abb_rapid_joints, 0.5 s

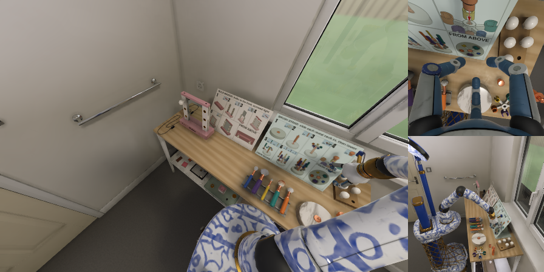R joints 49 38 13 95 4 33 84, 519 -324 167, 31 -3 -95, -58 -80 -17, 46, tips 0 -31 147, 27 15 147, -27 16 146. Torso joints 568. Base. Head 22 50. Camera 11 180 809, 60 24 -76, 38 -93 0
MoveAbsJ [49.3,37.6,13.1,95.3,4.3,32.8,84.3], vmax, fine, tool0;
g_MoveTo 45.7;
Set_thumb [0.0,-30.9,146.6];
Set_index [26.6,15.3,146.8];
Set_middle [-26.7,15.6,146.3];
Set_torso [568.4];
Set_base [0.0,0.0,0.0];
Set_head [22.0,49.9];

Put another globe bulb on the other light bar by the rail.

MoveAbsJ [47.6,57.8,7.2,63.9,-4.7,54.7,74.1], vmax, fine, tool0;
g_MoveTo 45.5;
Set_thumb [0.0,-31.1,147.0];
Set_base [0.1,-0.3,0.0];
